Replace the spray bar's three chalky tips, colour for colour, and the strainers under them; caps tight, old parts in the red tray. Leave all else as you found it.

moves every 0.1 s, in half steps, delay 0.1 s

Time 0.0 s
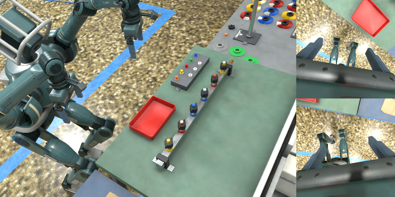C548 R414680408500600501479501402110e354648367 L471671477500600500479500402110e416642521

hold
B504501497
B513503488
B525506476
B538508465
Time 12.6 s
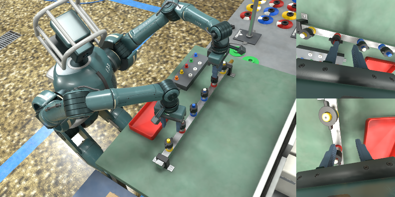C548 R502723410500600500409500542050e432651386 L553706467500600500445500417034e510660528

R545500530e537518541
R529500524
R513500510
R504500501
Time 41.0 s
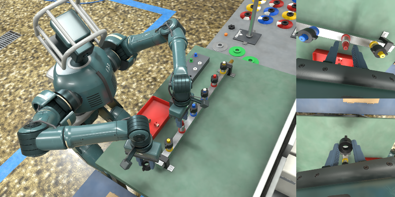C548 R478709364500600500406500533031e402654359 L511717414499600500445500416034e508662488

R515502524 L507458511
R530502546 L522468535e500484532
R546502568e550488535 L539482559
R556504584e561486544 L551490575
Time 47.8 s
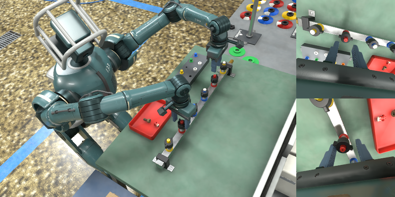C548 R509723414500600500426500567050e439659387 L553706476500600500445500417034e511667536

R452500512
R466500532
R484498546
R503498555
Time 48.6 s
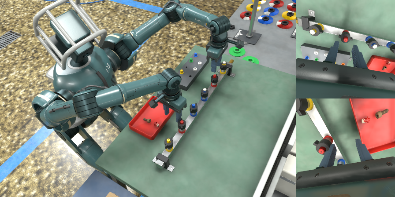C548 R504723426500600500427500568050e438655391 L553706476500600500445500417034e511667536

R539502475
R524502457
R505500448
R482500447e474488464
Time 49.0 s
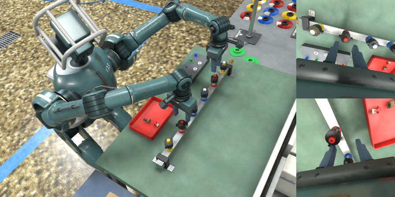C548 R512723422500600500426500568050e443660393 L553706476500600500445500417034e511667536

R461500457e463476461
R449500471
R448500495
R455500519
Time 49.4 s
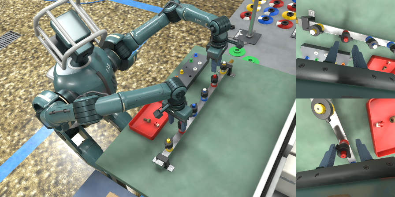C548 R505723412500600500426500568051e435656385 L553706476500600500445500417034e511667536

R471498539
R490498551
R511500554
R534500549
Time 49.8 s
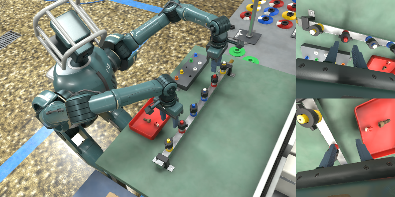C548 R499723419500600500427500568051e433653385 L553706476500600500445500417034e511667536

R546500534
R553500513
R548500488
R537502466
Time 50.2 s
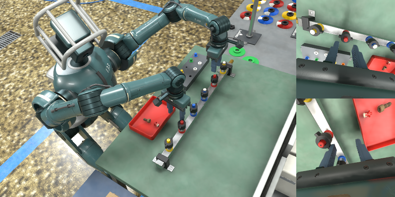C548 R508723427499600500427500568050e441657393 L553706476500600500445500416034e511667536

R518500454
R497500447e483494472
R488500454e481490473
R493500475
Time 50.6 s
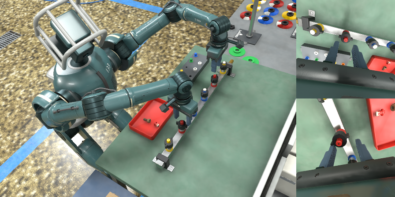C548 R512723418500600500426500568050e441660391 L553706476500600500445500416034e511667536

R501500492
hold
hold
hold
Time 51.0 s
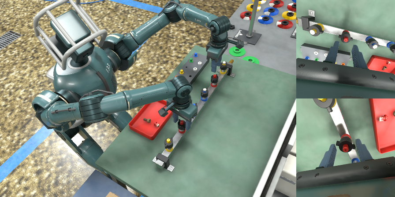C548 R511723414500600500426500568050e440659389 L553706476500600500445500417034e511667536

R500500500
R500500500500494500500
R500500500500464500500
R500502500500432500500
R500502500500418500500
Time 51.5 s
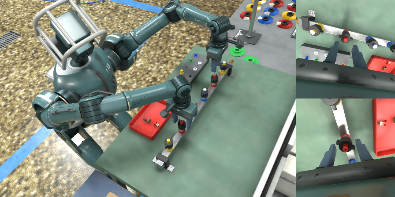C548 R511723414500600500415500553050e440660388 L553706476500600500445500417034e511667536

R500502500500416502500
R500502500500416502500e503512492
R500502500500420500500
R498500500500450500500
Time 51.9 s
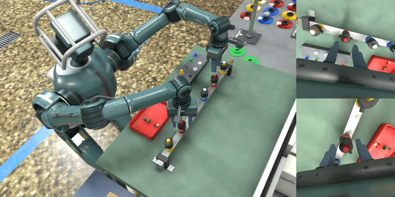C548 R511723414500600500400500492050e441663386 L553706476500600500445500417034e511667536

hold
hold
R500500500500500500460
R500500500500500500460
R500500500500500500460
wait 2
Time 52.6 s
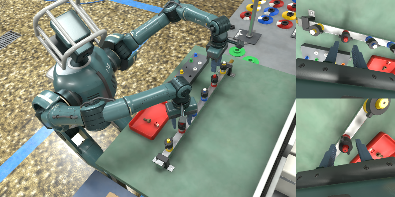C548 R511723414500600500403500477050e441664385 L553706476500600500445500417034e511667536

R502500500500500500460
R502500500500500500464
hold
R500500500500508500500
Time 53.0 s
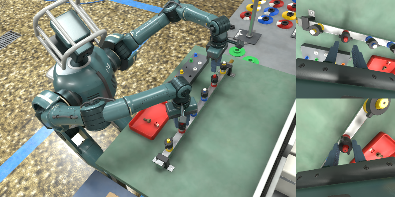C548 R511723414500600500403500477032e441664385 L553706476500600500445500417034e511667536

R500500500500544500500
R500500500500584500500
R500500500500602500500e496480516
R500500500500604500500
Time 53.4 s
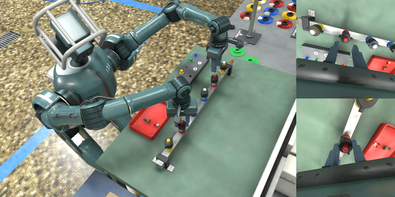C548 R511723414500600500401500510032e441663386 L553706476500600500445500417034e511667536

R500500500500604498500
R500500500500598498500
R500500500500562500500
hold
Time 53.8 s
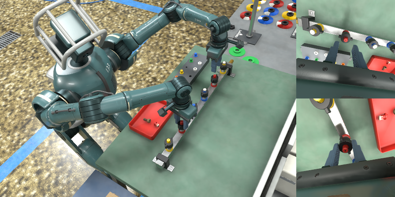C548 R511723414500600500435500576032e440659389 L553706476500600500445500417034e511667536

hold
hold
R500500500500504500519
hold
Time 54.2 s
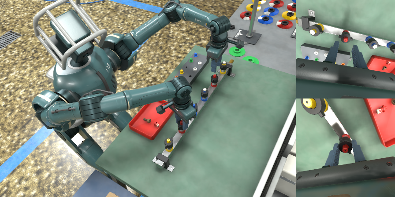C548 R511723414500600500442500581032e440659389 L553706476500600500445500417034e511667536

hold
hold
hold
hold
R500494500498492500500
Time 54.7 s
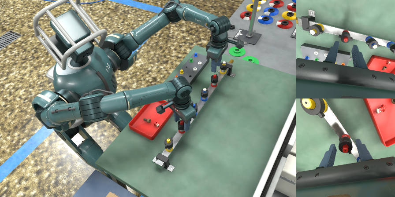C548 R511723414500600500443500582051e440659389 L553706476500600500445500417034e511667536

R500482500500478500500
R500464500500470500500
R500450500500468500500
R500450500500466500500e495486509
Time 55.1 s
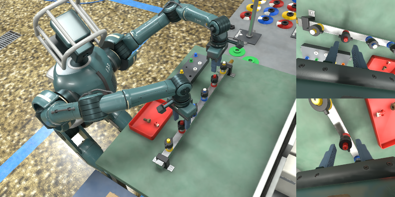C548 R511719414500600500433500574051e440658389 L553706476500600500445500417034e511667536

R500464500500466500500
R500480500500474500500
R500492500
hold
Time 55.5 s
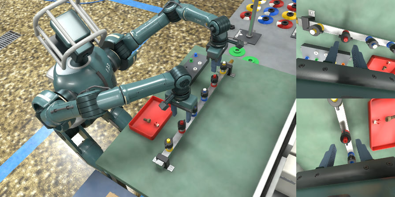C548 R511711414500600500417500556051e439656390 L553706476500600500445500417034e511667536

hold
B499501500
B499505500
B500510500
B500515500
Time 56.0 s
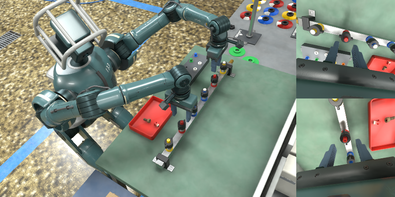C548 R511711415500600500417500555051e439656391 L553706477500600500445500417034e512667537

B500520500
B500525500
B500529500
B500531500
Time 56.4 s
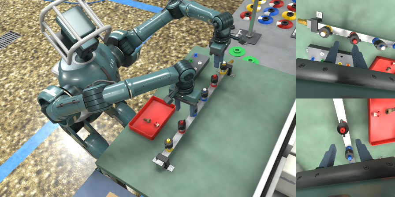C548 R516711422500600500417500555051e444656398 L558706484500600500445500417034e516667544

B500533500
B499535500
B499536501
B500536501
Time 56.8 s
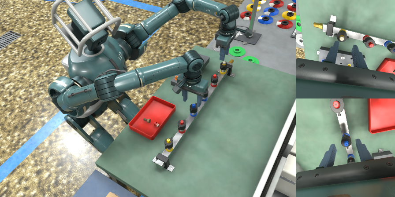C548 R524711434500600500417500555051e452656410 L566706496500600500445500417034e524667556

B500534500
B500533500
B500530500
B500527500
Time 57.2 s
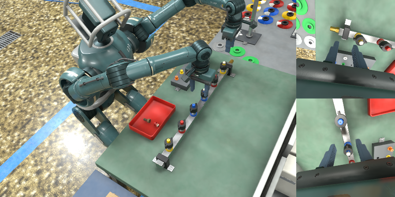C548 R533711447500600500417500555051e461656423 L574706509500600500445500416034e533667570

B500523500
B499519500
B499514500
B500509500
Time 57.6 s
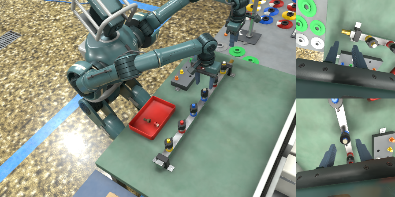C548 R538711456500600500417500555051e466656432 L580706518500600500445500416034e539667578

hold
hold
hold
hold
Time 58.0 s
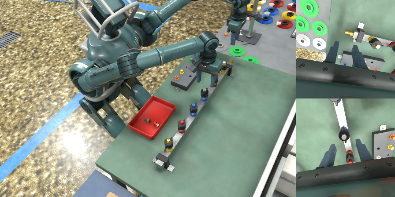C548 R540711458500600500417500555051e468656434 L581706520500600500445500416034e540667580

hold
R501504496
R501508492
R501508490
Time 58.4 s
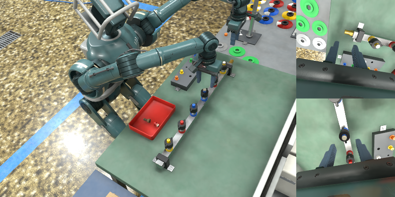C548 R540711458500600500417500555051e468656434 L581706520500600500445500416034e540667580

R499506492
R499504494
hold
hold
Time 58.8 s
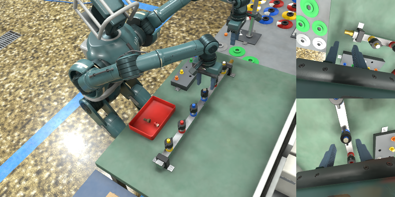C548 R540712456500600500417500555051e467657433 L581706520500600500445500416034e540667580

hold
R498510500
R496522499
R496536499
R498544500
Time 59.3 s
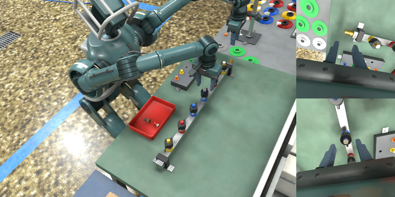C548 R539715456500600500417500555051e467657432 L581706520500600500445500416034e540667580

R500536500
R500524500
R500512500
hold
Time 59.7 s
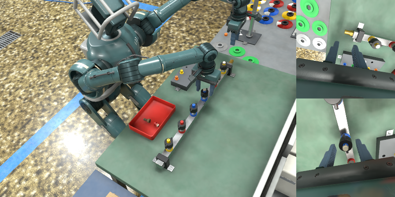C548 R539722456500600500417500555051e468660430 L581706520500600500445500416034e540667580

hold
R500498500500500500460
R500498500500500500460
R500500500500500500460
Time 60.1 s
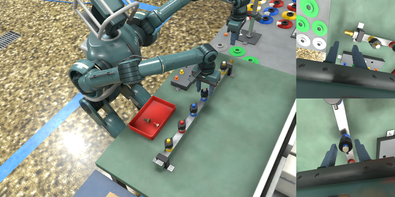C548 R539723456500600500417500555041e468660430 L581706520500600500445500416034e540667580

R500500500500500500464
hold
hold
R500500500500476500500
R500500500500432500500
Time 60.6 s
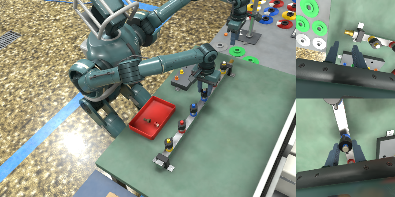C548 R539723456500600500417500555032e468660430 L581706520500600500445500416034e540667580

R500500500500400500500e503514488
R500500500500392500500
R502500500500392502500
R502500500500394502500
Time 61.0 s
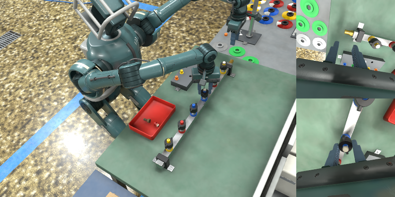C548 R539723456501600500400501494032e468663427 L581706520500600500445500416034e540667580

R502500498500418500500
R502500498500460500500
hold
hold
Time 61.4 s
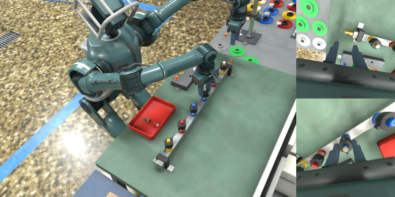C548 R539723456500600500420500441032e469666425 L581706520500600500445500416034e540667580

R502500500500500500518
hold
hold
hold
